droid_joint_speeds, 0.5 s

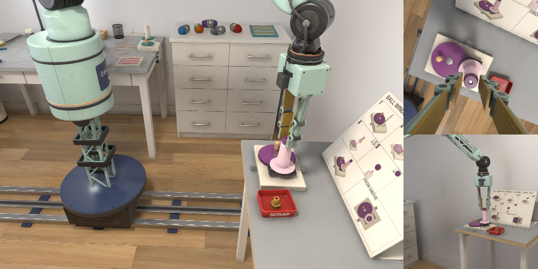R joints 30 60 71 0 49 -45, 871 -482 954, 0 0 -100, 27 -96 0, 38. Torso joints 255. Camera 646 -1202 1457, -4 82 -58, 100 5 0

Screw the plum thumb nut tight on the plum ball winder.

[0.00, 0.00, 0.00, 0.00, 0.00, 0.00, 1.00, 0.000]
